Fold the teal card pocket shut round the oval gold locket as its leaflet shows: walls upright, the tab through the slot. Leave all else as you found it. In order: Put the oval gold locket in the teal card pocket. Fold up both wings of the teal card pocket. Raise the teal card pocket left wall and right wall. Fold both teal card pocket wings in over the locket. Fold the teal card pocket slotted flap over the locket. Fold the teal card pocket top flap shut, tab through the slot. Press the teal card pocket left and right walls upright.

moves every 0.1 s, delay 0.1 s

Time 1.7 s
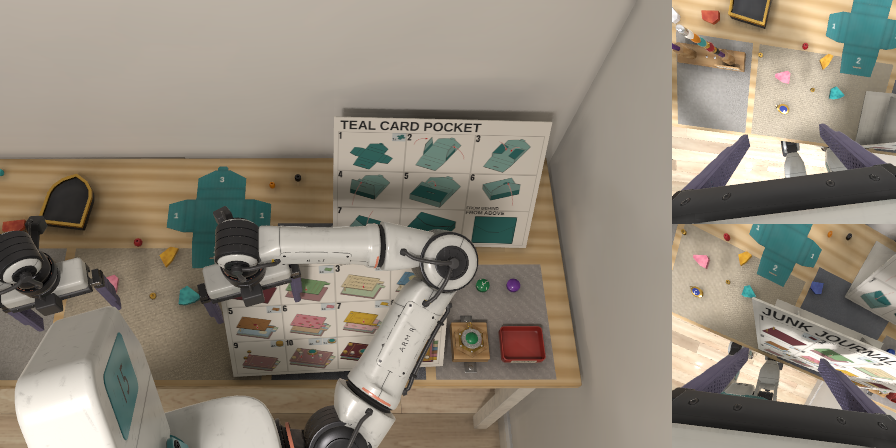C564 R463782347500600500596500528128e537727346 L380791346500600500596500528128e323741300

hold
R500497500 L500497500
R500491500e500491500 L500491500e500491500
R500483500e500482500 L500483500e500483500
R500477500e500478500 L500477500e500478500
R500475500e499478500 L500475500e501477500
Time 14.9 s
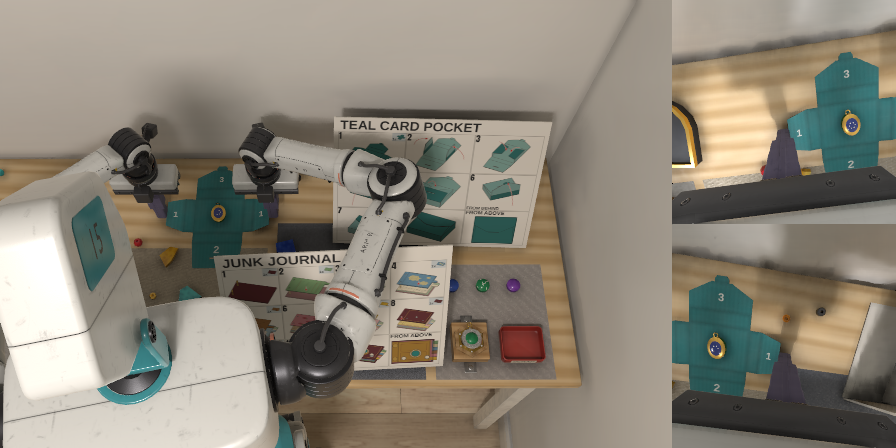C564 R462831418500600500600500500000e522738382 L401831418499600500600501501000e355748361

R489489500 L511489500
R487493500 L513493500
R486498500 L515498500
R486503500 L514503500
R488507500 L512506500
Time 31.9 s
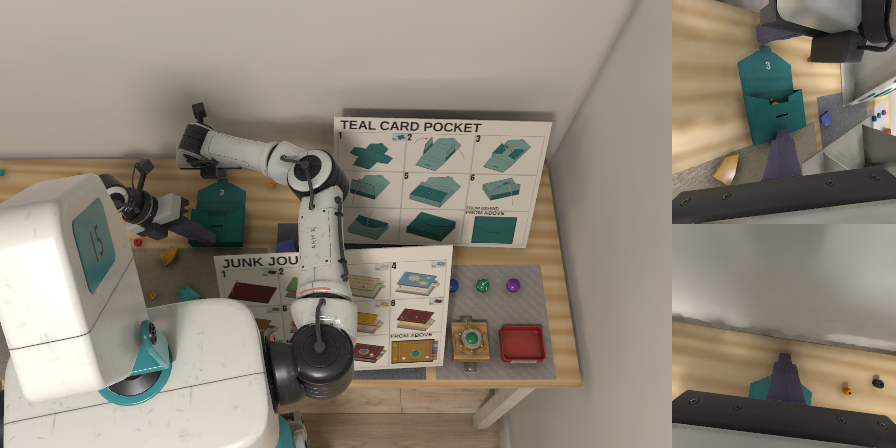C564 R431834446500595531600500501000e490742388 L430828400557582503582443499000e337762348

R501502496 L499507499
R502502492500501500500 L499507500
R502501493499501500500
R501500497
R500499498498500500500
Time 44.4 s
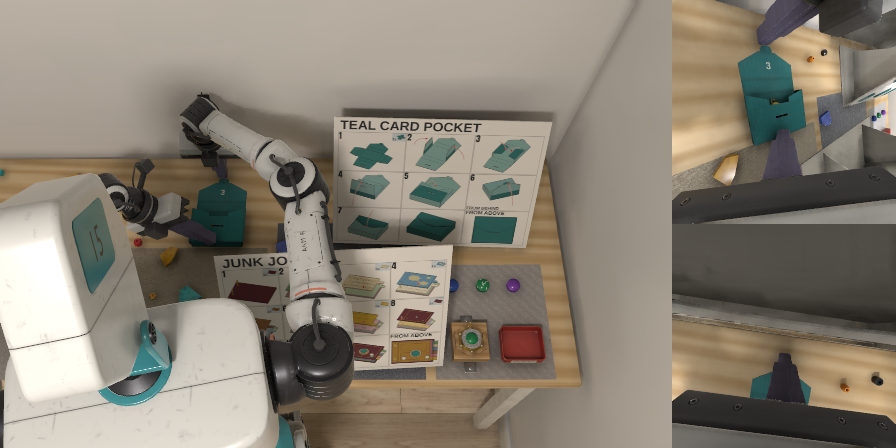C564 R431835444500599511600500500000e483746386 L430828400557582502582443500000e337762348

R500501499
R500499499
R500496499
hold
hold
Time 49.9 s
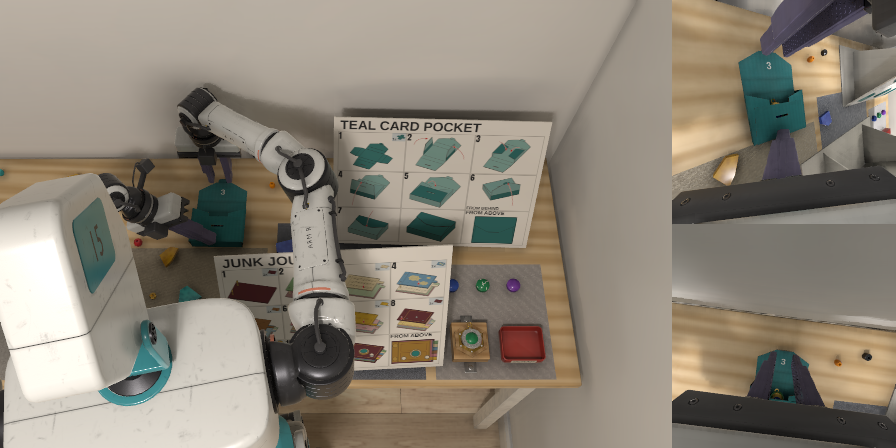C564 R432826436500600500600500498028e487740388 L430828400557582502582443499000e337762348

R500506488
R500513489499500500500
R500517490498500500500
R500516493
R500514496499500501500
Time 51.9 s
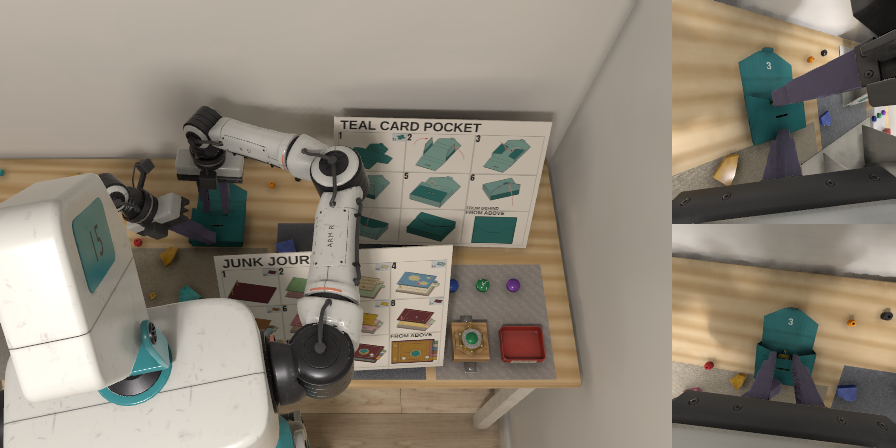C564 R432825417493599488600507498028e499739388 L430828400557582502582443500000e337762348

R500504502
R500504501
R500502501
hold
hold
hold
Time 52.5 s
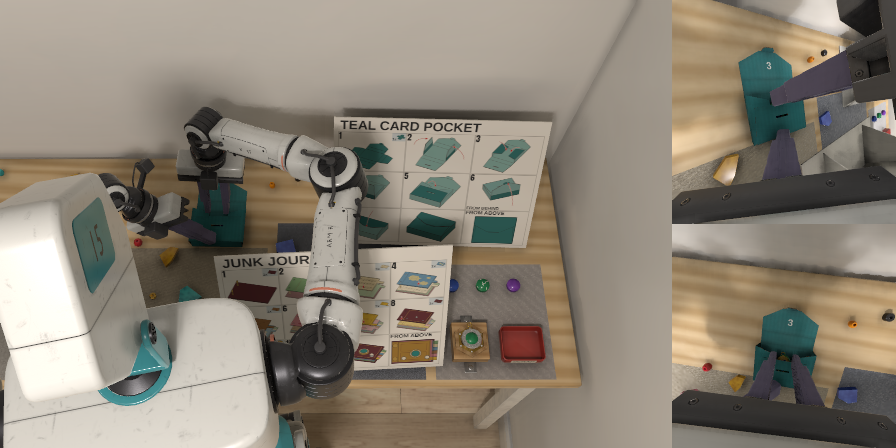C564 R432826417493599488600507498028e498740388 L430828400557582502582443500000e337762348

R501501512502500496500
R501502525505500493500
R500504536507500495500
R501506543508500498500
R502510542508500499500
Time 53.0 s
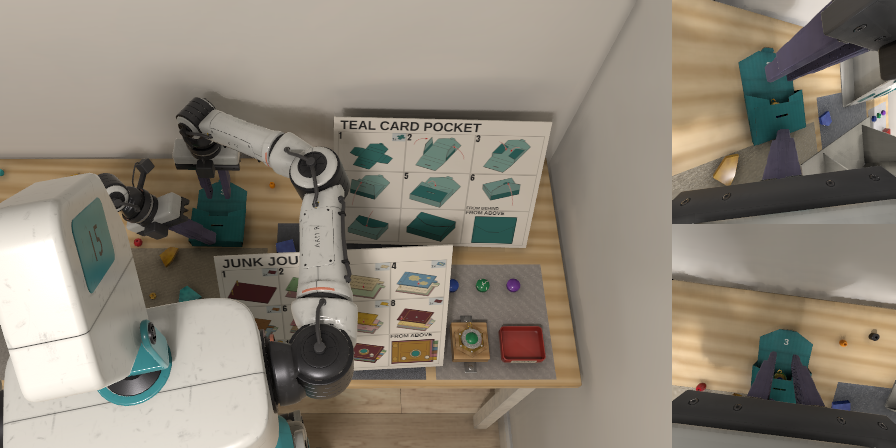C564 R432827432500600497600500498028e488741388 L430828400557582502582443500000e337762348

R500513537507500500500
R500515525506500500500
R500514513504500500500
R500512504
R499510500
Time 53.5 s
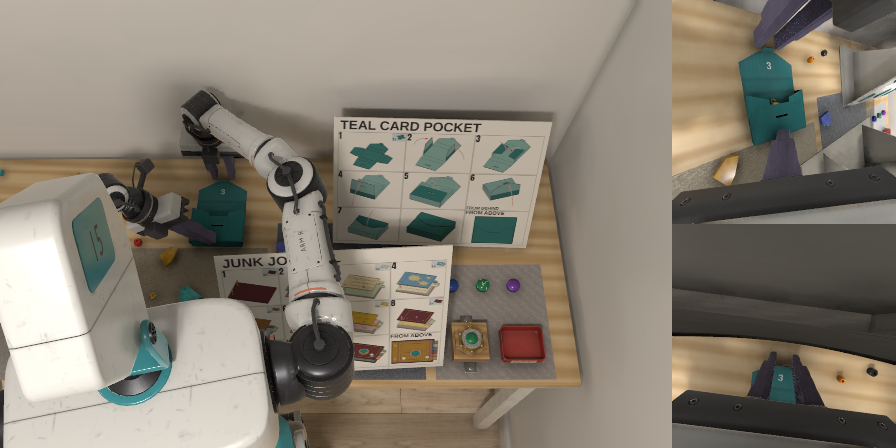C564 R432834443500600505600500498028e481746386 L430828400557582502582443500000e337762348

R500506497
R500502494
R500502494
R500501496
R500499497
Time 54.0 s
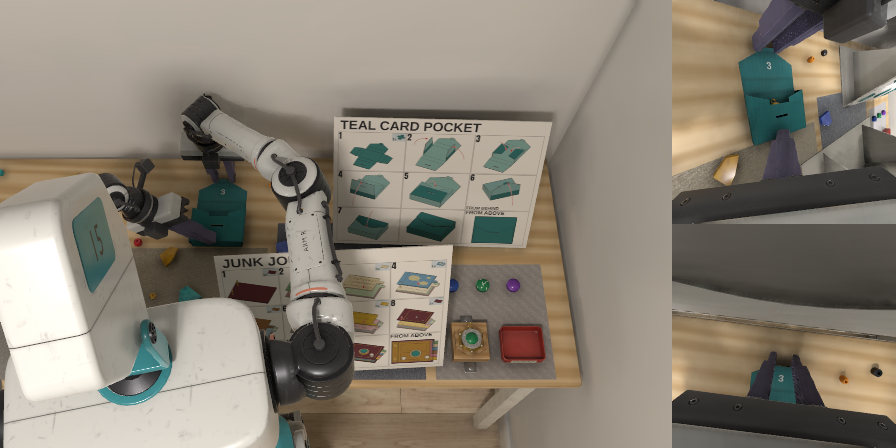C564 R433835442500600506600500498028e483746387 L430828400557582502582443500000e337762348

R499497497
hold
R499499497
hold
hold
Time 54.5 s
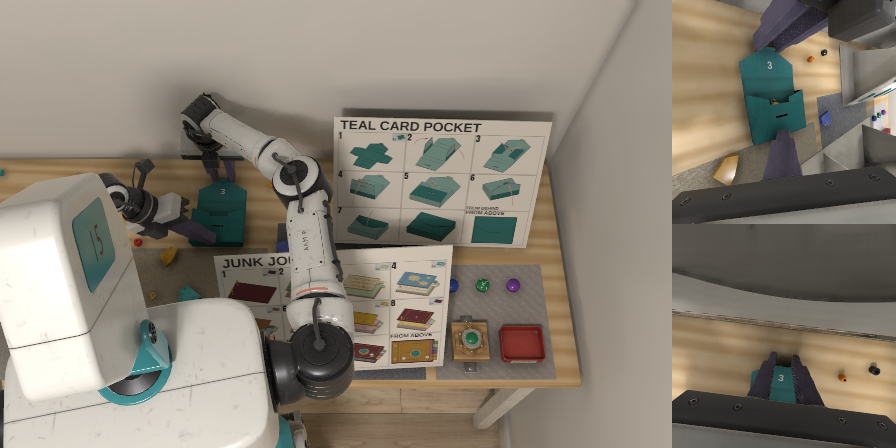C564 R433834442500600506600500498028e483745387 L430828400557582502582443500000e337762348

R499497496
R499492495
R499490493498499500500
R499490491497499500500
R499491490
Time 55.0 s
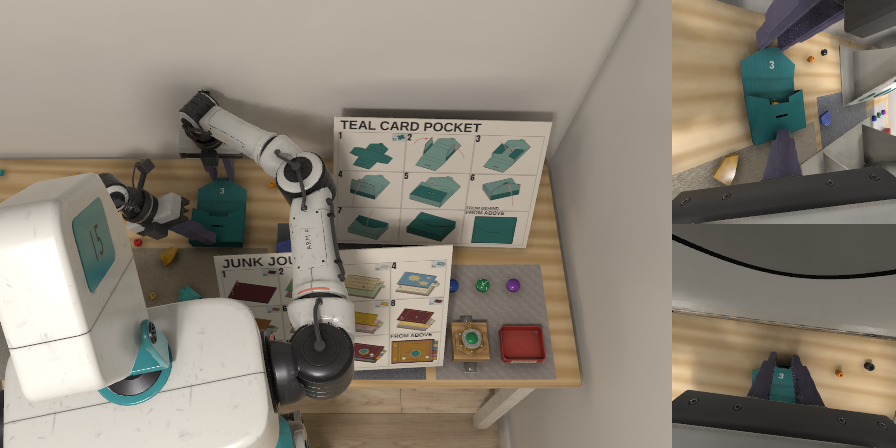C564 R433829440500600506600500498028e485742387 L430828400557582502582443500000e337762348

R499492488497500500500
R499493488497500500500e507491500
R499495489
R500497494498500500500
hold
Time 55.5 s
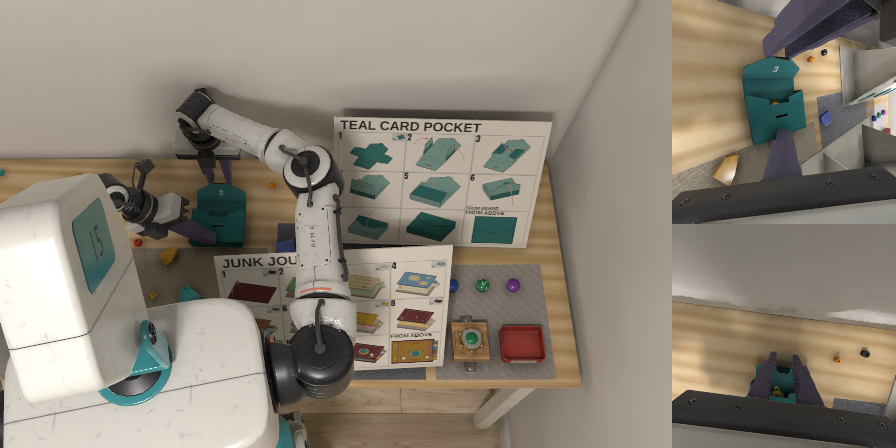C564 R432826435500600503600500498028e488739388 L430828400557582502582443500000e337763348

hold
R500501500
R500501499
R500505495499500500500
R499509491498500500500
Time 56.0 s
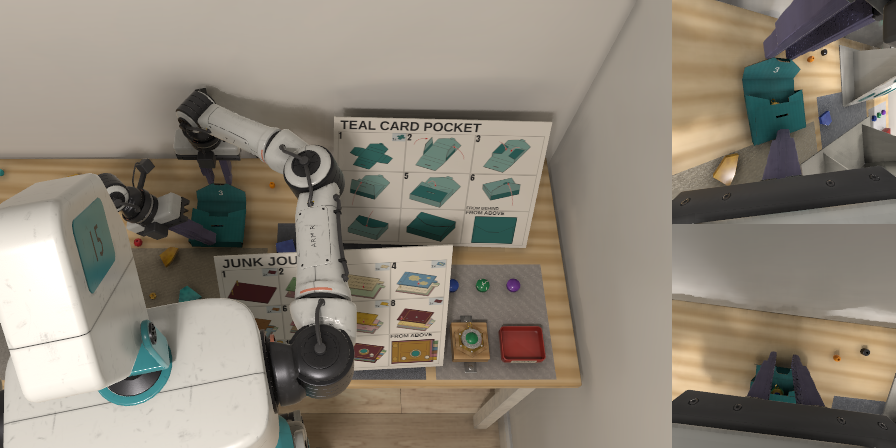C564 R432826434500600502600500498028e489739388 L430828400557582502582443500000e337762348

R499513489
R500516490498500501500
R500517493
R500514496498500501500
R500506497
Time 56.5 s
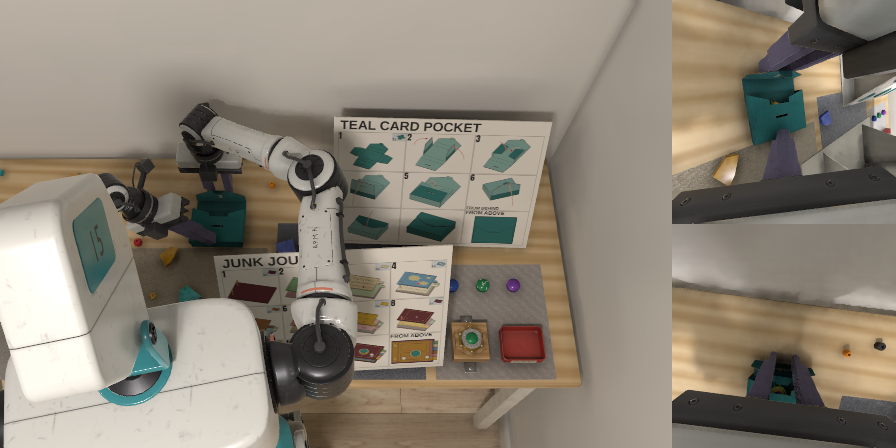C564 R432834430499600499600501498028e490743387 L430828400557582502582443500000e337762348

R500498496498499500500
R500493494498499501500
R500492492497500501500
R499492489497500501500
R498492488497500502500
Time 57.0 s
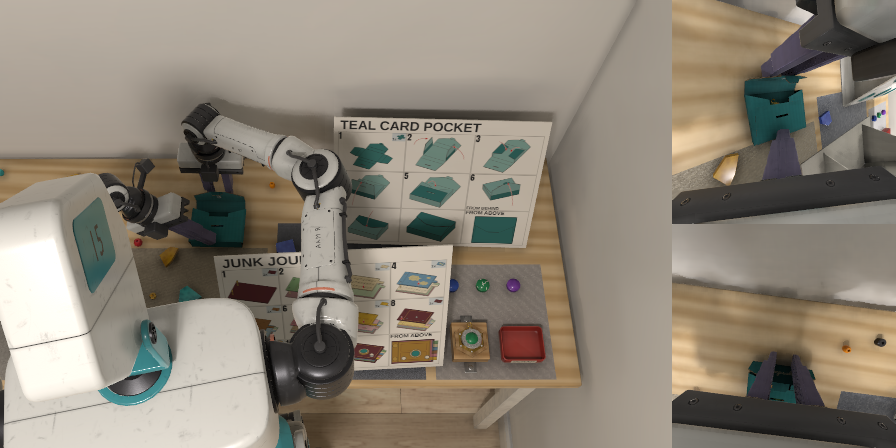C564 R432830427498600496600502498028e492741388 L430828400557582502582443500000e337762348

R499492488496500502500
R500492489496500502500
R500492488497500502500
R500494487497500501500
R500495487497500501500
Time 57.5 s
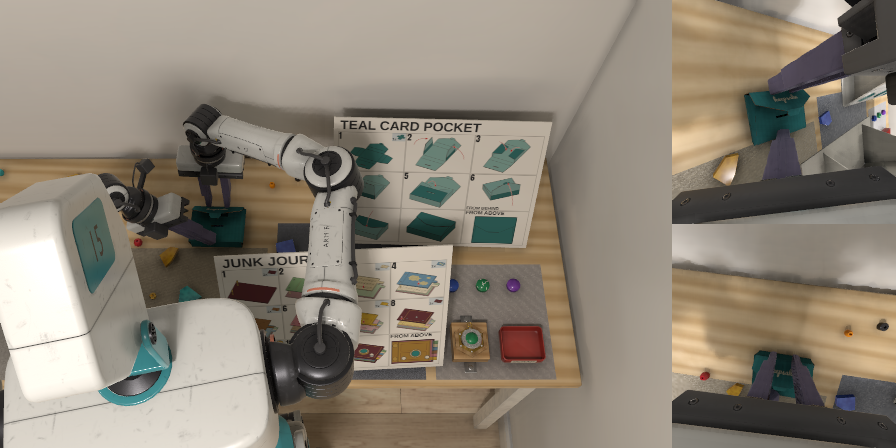C564 R432826420494599490600506498028e497739388 L430828400557582502582443500000e337762348

R500496489497500501500
R500499494
hold
R500503501
R500504502
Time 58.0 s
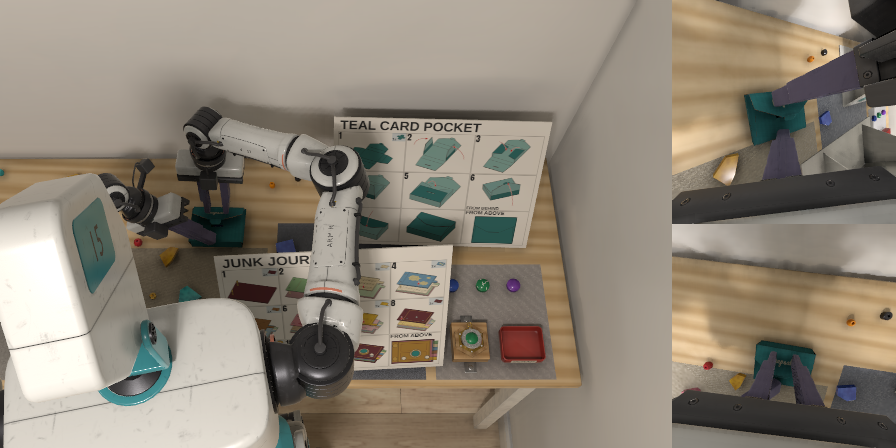C564 R432825417493599488600507498028e499739388 L430828400557582502582443499000e337762348

R500504502
hold
hold
hold
R500501502
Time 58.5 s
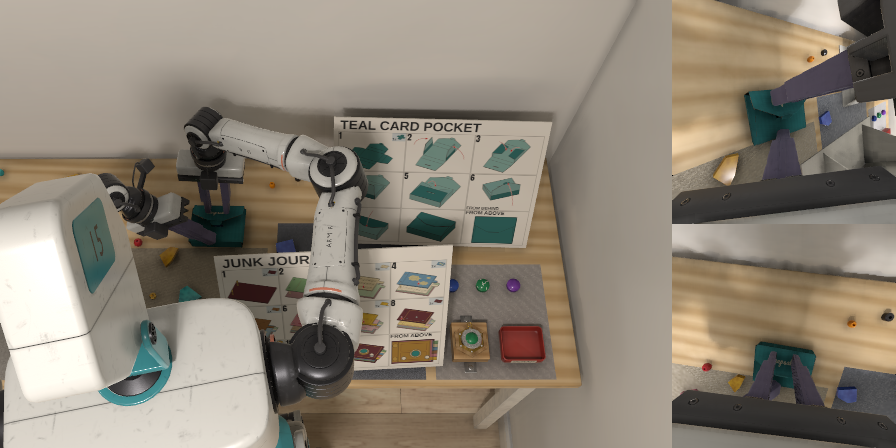C564 R432826417493599488600507498028e498739388 L430828400557582502582443499000e337762348

R500502503
R500502503
R500502502
R500502502
hold
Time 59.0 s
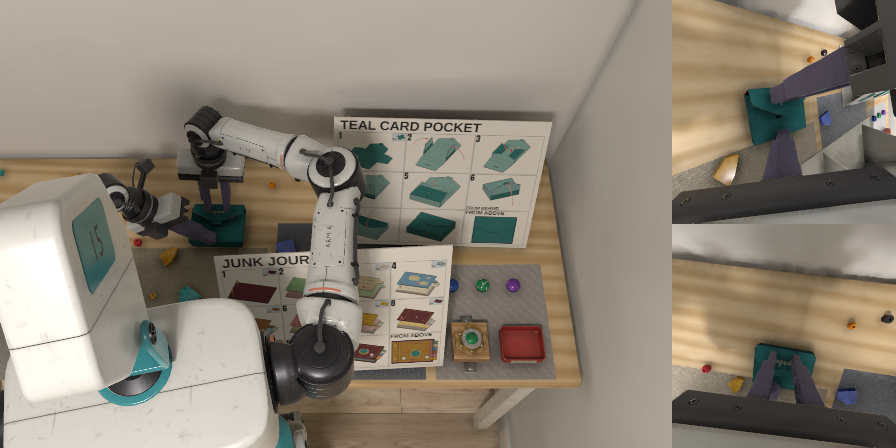C564 R432826418493599488600507498028e498740388 L430828400557582502582443499000e337762348

hold
hold
R500502500
R500502499
R500503500
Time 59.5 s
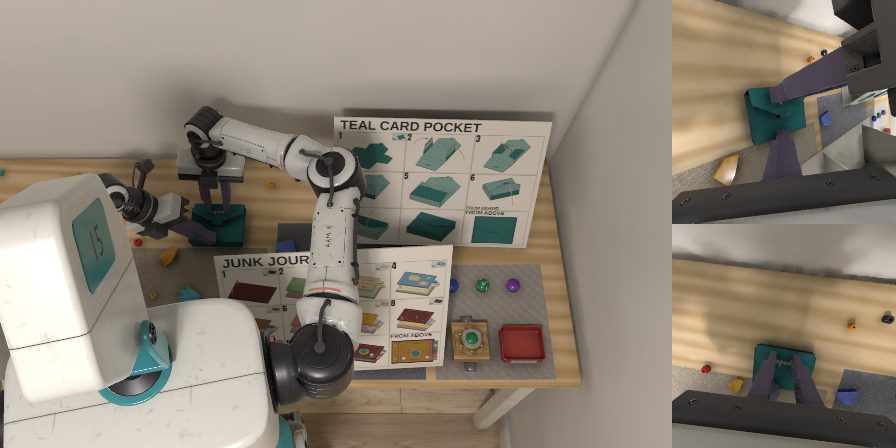C564 R432827418493599488600507498028e498740388 L430828400557582502582443499000e337762348

hold
R500503501
hold
R500503500
R500502498
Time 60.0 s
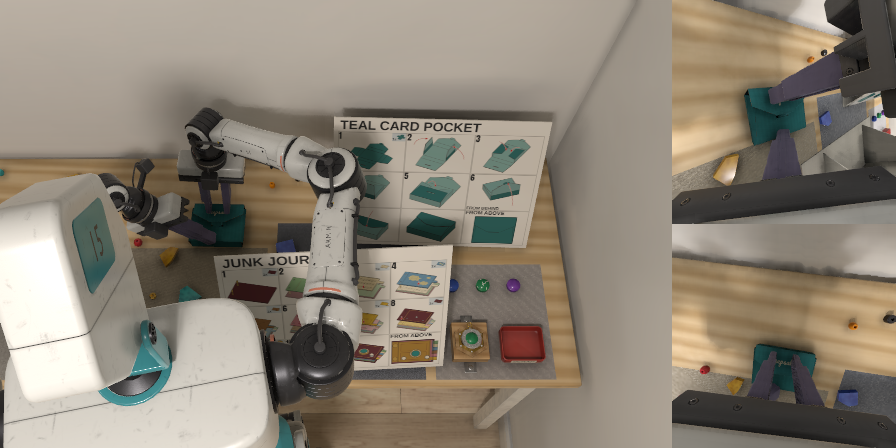C564 R432828418493599488600507498028e498741388 L430828400557582502582443499000e337762348

R500502497
R500502498
R500504498
R500506497
R500506497
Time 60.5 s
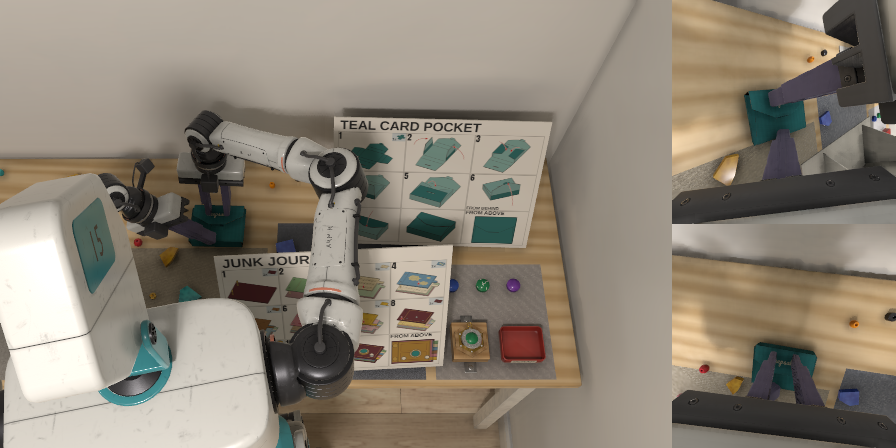C564 R432828417493599489600507498028e498740387 L430828400557582502582443499000e337762348

R500506498
hold
hold
R502498499 L497499499500500504500
R505488499 L494490498500500506500
R510477500501501501500 L491477498501501506500
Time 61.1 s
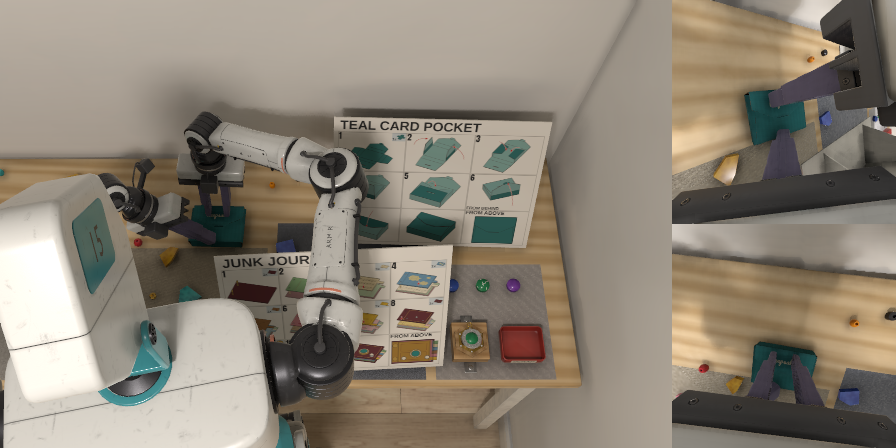C564 R433827416494599488600506498028e500739387 L429827400555584503584445499000e336760349

R513471498501501501540 L489469498501501506540
R516474498501500500540 L486468498500500505540
R517481498501500500540e518485497 L484469498500500503540e494489500
R517484498500500500540 L483469498500500503540e489480498
R519484497500500500540 L482470497500500503540e488474498
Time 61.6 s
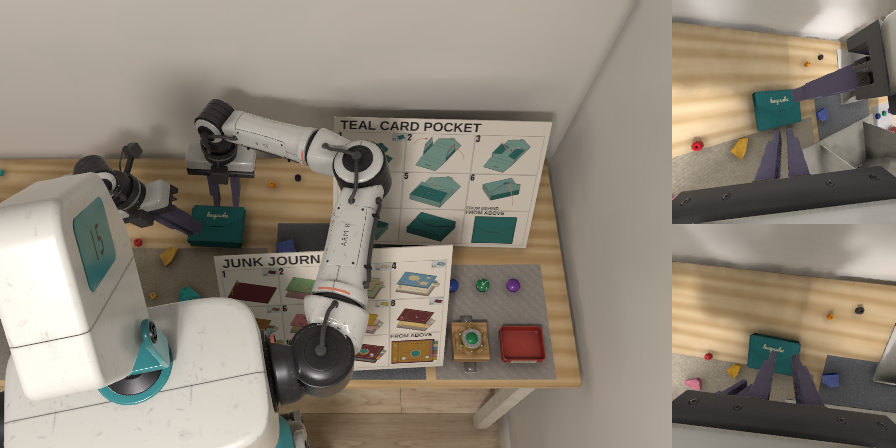C564 R441814416493599491600507497038e511731386 L422811399547588503588453498032e331749349

R526481496501500500540 L475473497500501504540
R534479495502500500540 L467479496499501505540
R534481494502500500540 L467483496499500505540
R529484495501500500500 L471486496499501506528
R523487497501500500500 L477491497498501506500
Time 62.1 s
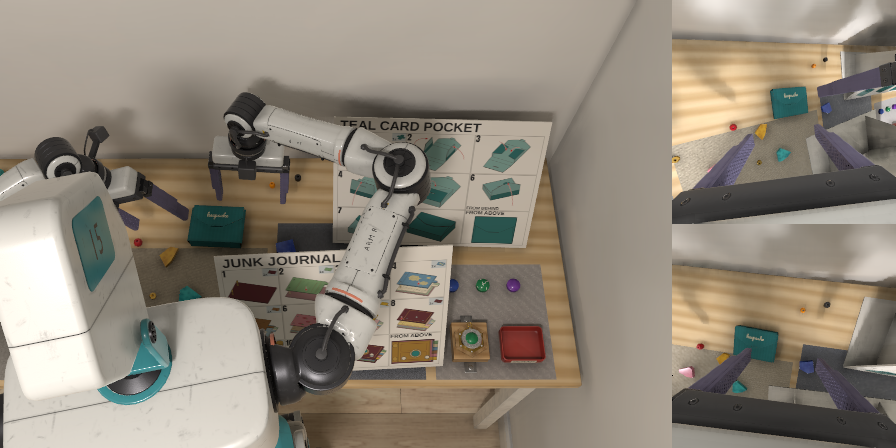C564 R456804413492600494600508497128e528726379 L407798397540592503592461498128e323740345

R517491497502500500500 L484495499498500506500
R510495498502500500500 L490498500499500506500
R504498499502500500500 L496501500499500506500
R501499500 L498502500
hold
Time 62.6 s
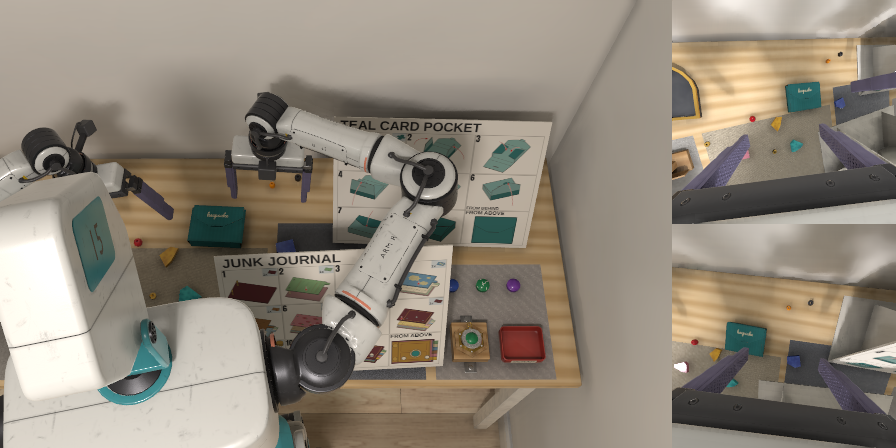C564 R463800412491600498600509498128e533725376 L400796397530596501596470498128e324737346

hold
hold
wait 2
L501500499
hold
hold
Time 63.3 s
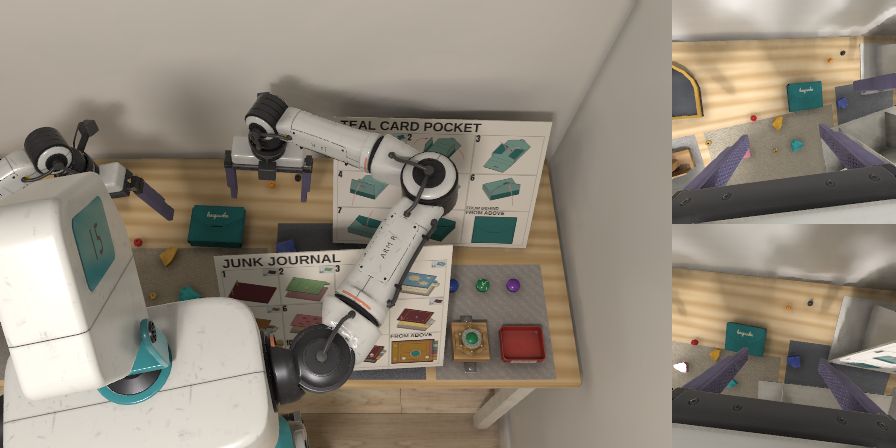C564 R463800412492600498600508498128e533725376 L400796396529596501596471498128e324737346

hold
R490507501500500499500 L500501500
R478515503500501498500
R467522505501501498500
R459526506501501497500
R456529506501501497500e451508518
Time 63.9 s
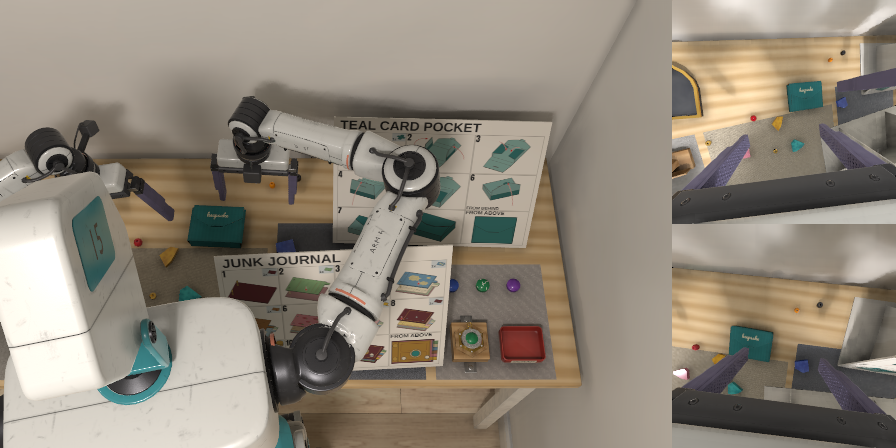C564 R452807413494600498600506497128e519728383 L400796396529596501596471498128e324737346

R458529506502502497500e452511514
R465528506e461515509
R474526504501501499500
R486521503501501499500
R494515502
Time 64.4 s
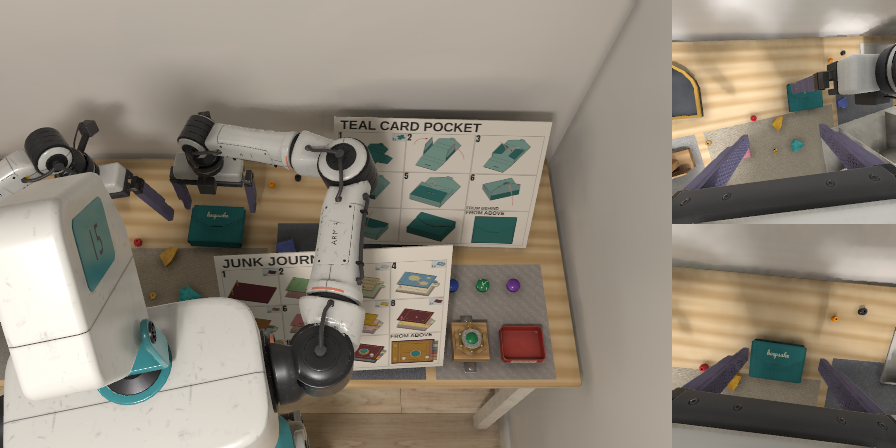C564 R433823416500600499600500494128e499735388 L400796396529596501596471498128e324737346

R498508501501500500500
hold
hold
hold
hold
hold
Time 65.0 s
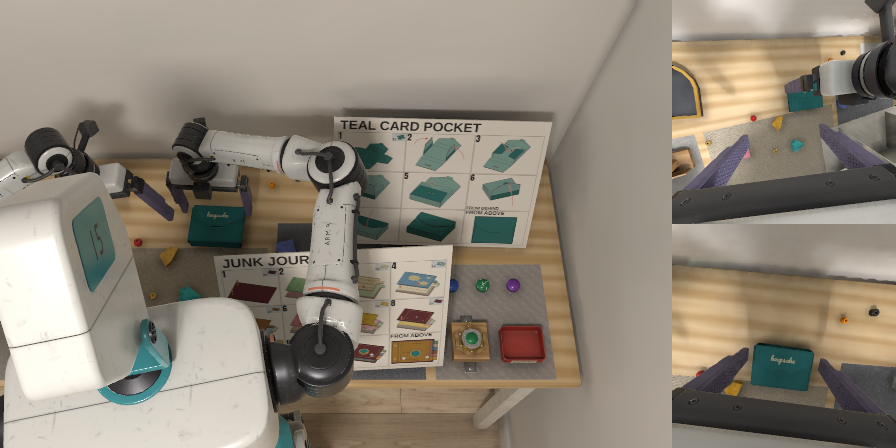C564 R432825417500600500600500494128e498736388 L400796396529596501596471498128e324737346

R500499500
hold
hold
hold
R501508500
R501515500
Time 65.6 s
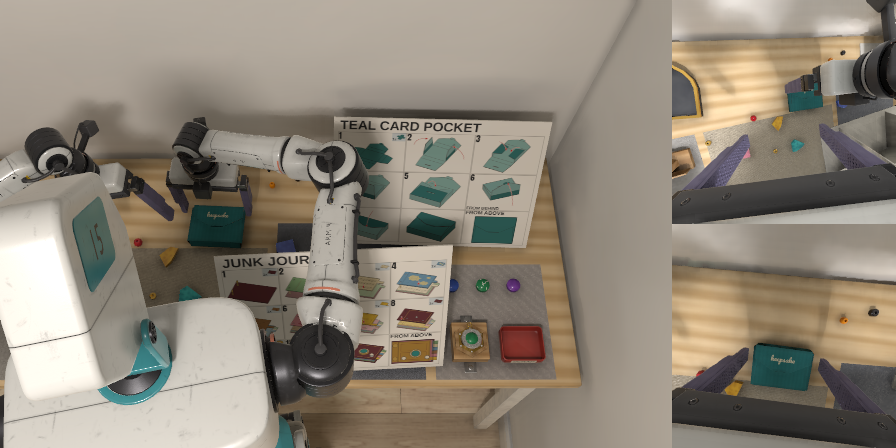C564 R432826417500600500600500494128e498737388 L400796396529596501596471498128e324737346

R500516500
R500513499
R500507499
hold
hold
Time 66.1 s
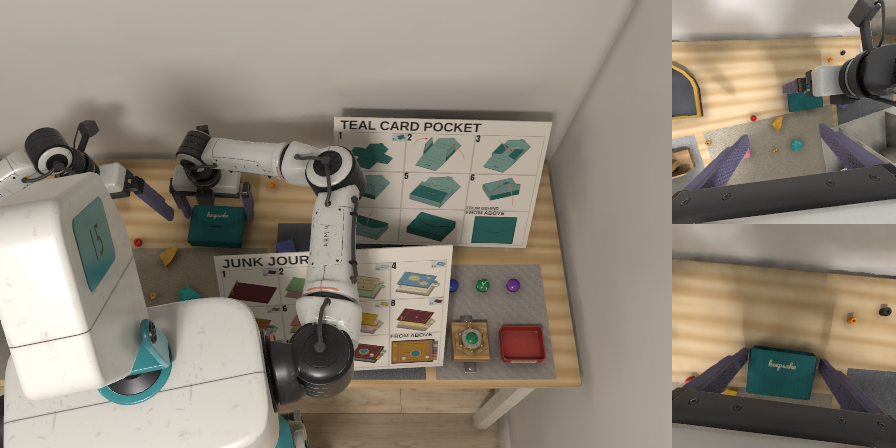C564 R432832416500600500600500494128e497739388 L400796396529596501596471498128e324737346

R500500500500500500482
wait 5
R500500500500500500510
hold
hold
hold
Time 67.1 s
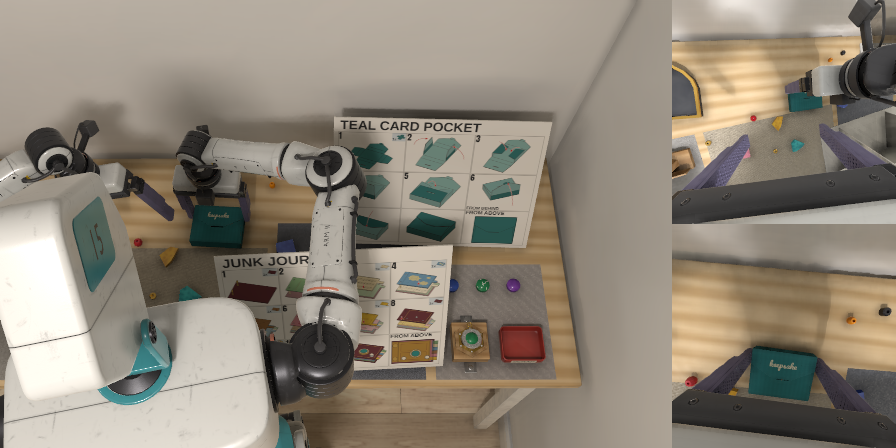C564 R432832416500600500600500494118e497739388 L400796396529596501596471498128e324737346

hold
hold
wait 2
R500489500500500500506
R501476500
R503464500
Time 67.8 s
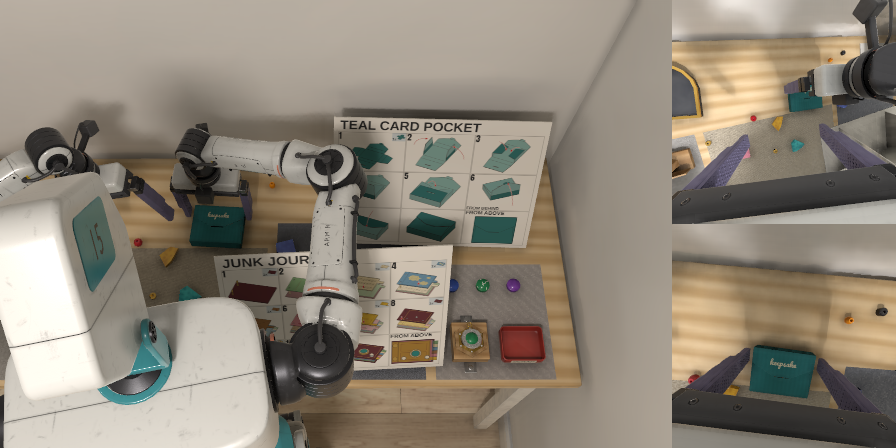C564 R432827416500600500600500494128e499737388 L400796396529596501596471498128e324737346

R506458498
R515457496
R523461494
R526469493
R523476493e523485493
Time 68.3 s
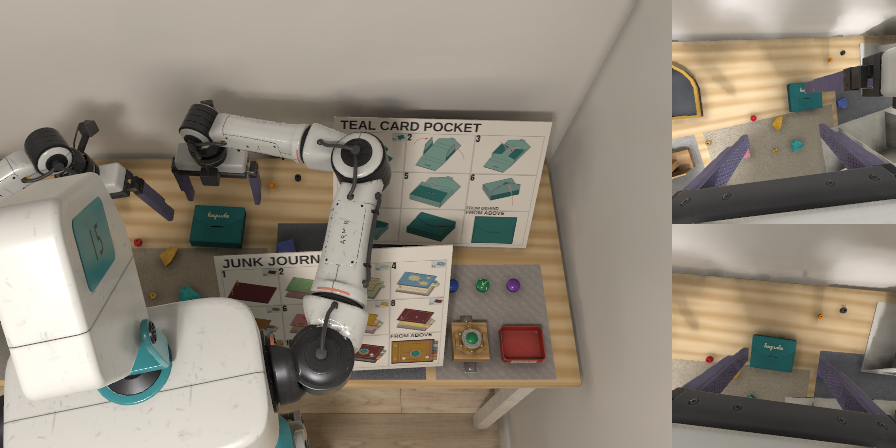C564 R442805414500600501600501494128e511726385 L400796396529596501596471498128e324737346

R517483496e516487494
R511490497e510493496
R505496499
R501499500
hold
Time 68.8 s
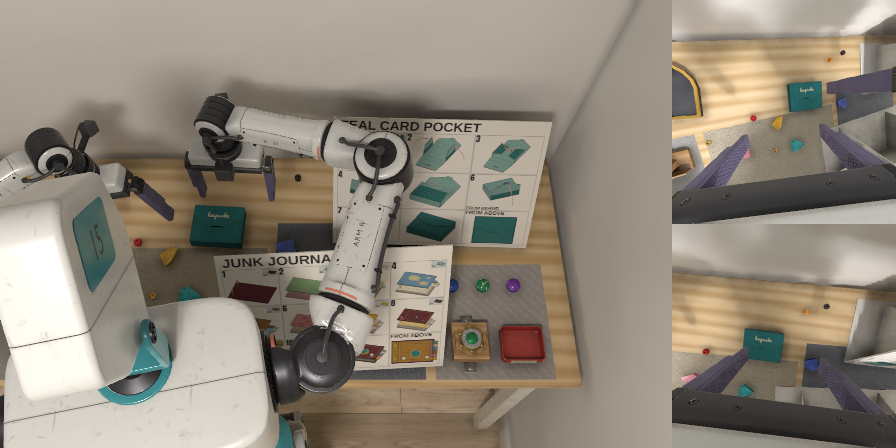C564 R447800413500600500600500494128e516722383 L400796396529596501596471498128e324737346

hold
hold
hold
hold
hold
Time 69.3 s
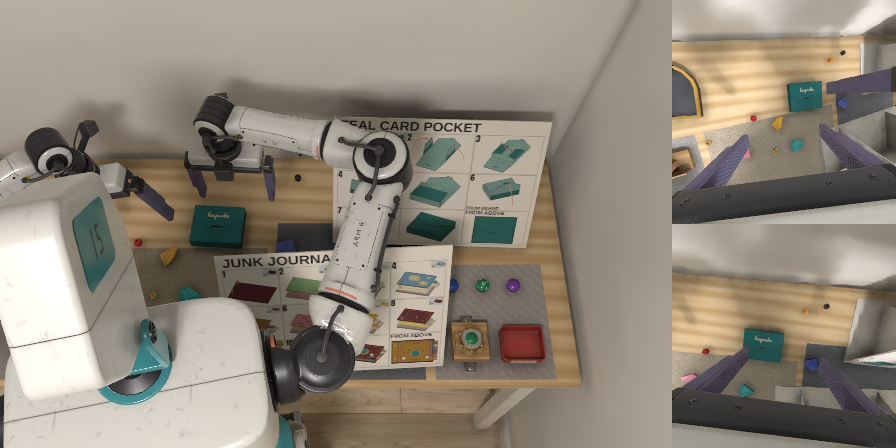C564 R447800413500600500600500494128e516722384 L400796396529596501596471498128e324737346

hold
hold
hold
hold
hold
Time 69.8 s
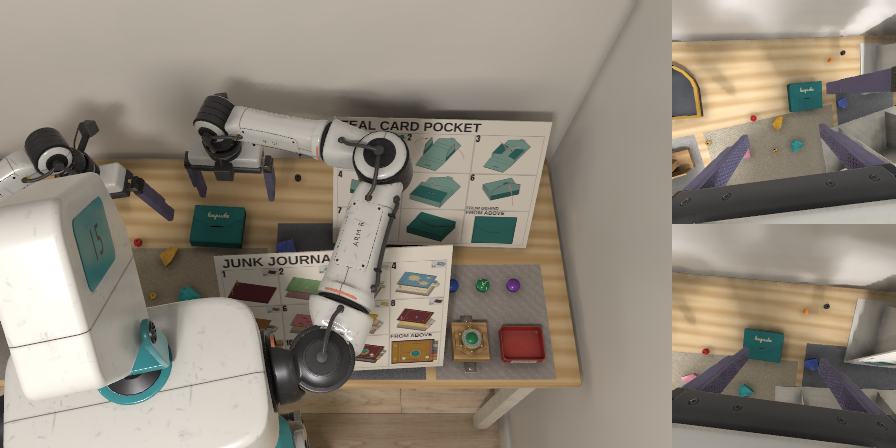C564 R447800413500600500600500494128e516722384 L400796396529596501596471498128e324737346

done
